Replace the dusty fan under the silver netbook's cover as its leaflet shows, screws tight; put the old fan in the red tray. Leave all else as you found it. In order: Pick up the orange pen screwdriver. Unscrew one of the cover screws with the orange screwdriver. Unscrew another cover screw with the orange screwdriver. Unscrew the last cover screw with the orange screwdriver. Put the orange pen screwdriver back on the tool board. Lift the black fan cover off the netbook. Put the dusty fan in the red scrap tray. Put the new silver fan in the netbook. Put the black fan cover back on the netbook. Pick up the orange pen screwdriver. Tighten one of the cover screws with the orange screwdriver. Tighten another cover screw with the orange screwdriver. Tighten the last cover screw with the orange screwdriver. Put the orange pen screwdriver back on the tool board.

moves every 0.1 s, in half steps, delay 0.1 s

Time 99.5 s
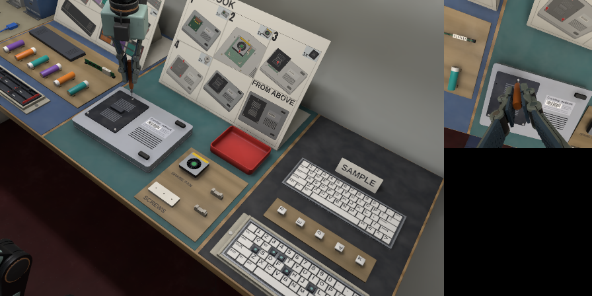C546 R454656456499600501599501485011e425537389

R499500501501616499500
R499500501501616499500
R499500501499616499500
R500500503499618499500
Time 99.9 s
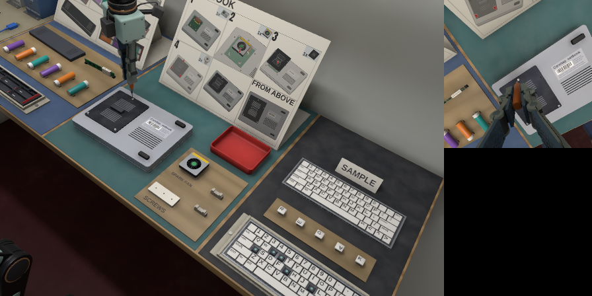C546 R453656457500600501550501414011e418535393

R500500503499618499500
R500500503500618500500
R500502503501616499500
R501502501500616497500
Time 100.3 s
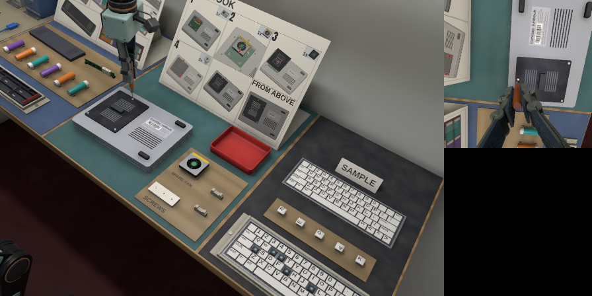C546 R453656457501600500464500407011e411536399

R501500501499616499500
R501500501499618499500
R503500500499620499500
R503500500499616499500
